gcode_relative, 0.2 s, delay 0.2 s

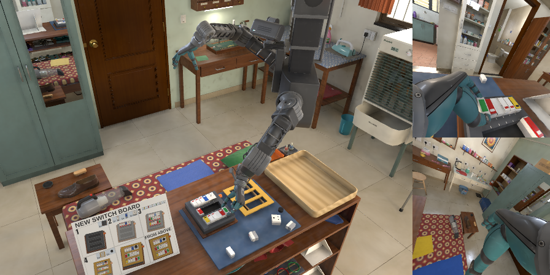R 586 39 652, 0 0 -100, 100 0 0, 96, tips 15 -12 123, 21 106 124, 4 106 125, -13 107 122. L 300 479 88, 63 47 -62, 60 -80 0, 25, tips 15 -19 124, 14 -73 125, 6 -45 63, -10 -43 55. Base. Camera 221 1667 1380, 12 -81 -58, -99 -16 0

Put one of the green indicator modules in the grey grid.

T2 G91 G1 X-0.2 Y-0.2 Z-5.3 A0.1 B0.2 C0.0 S10.2
T2 M100 (thumb) 0.1 -6.8 -2.6
T2 M100 (index) 1.8 6.2 -2.6
